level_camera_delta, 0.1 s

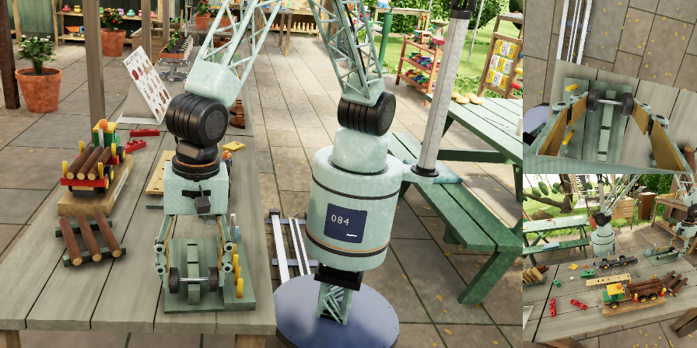R -96 601 835, 0 100 0, -99 0 -15, 99. Base. Camera 667, 3 40 92, 100 -7 0

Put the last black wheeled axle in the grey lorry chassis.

R498465512500500500490 B500500500
